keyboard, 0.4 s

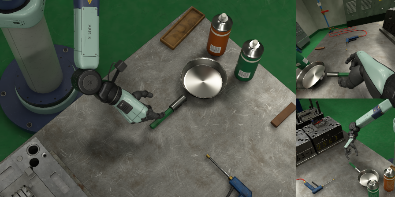R 27 1356 633, 63 67 40, 51 4 -86, 37, tips 15 11 124, 15 83 125, 7 44 74, -10 42 64, -21 39 59. Camera 1452, 0 90 43, 100 0 0

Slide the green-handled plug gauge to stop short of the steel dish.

> a21 r30 w18 ring 0 -1 2
